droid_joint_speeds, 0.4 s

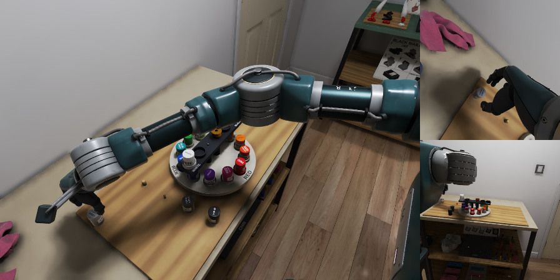R joints 82 -8 -93 57 50 -67 68, 646 207 93, -1 0 -100, 99 11 -1, 47, tips 15 16 124, 23 78 126, 7 78 125, -10 41 66, -22 39 59. Torso joints 695. Base. Camera 233 289 609, 42 -57 -71, -82 -58 -1

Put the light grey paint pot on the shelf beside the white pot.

[-0.04, -0.04, -0.05, -0.08, -0.01, 0.07, 0.01, 0.51, 0.000, 0.000, 0.000, 0.000, 0.000, 0.000, 0.000, 0.000, 0.000, 0.000, 0.000, 0.000, 0.000, 0.000, 0.000, -0.004, 0.000, 0.000, 0.000]
